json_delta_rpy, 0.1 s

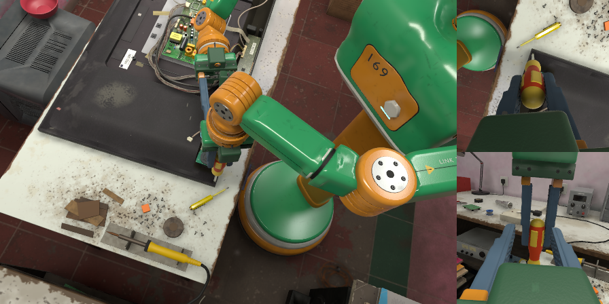R 358 -111 199, 34 94 1, 94 -34 -2, 42. L 390 -48 160, 0 -1 -100, 94 -33 0, 25. Camera 546 141 771, -27 -30 -92, -88 45 11

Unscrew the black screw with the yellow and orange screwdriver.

{"left": {"position": {"x": 0.1, "y": -0.5, "z": -0.2}, "rotation": {"roll": 0.1, "pitch": 0.1, "yaw": -12.2}, "grip": 0.00}}
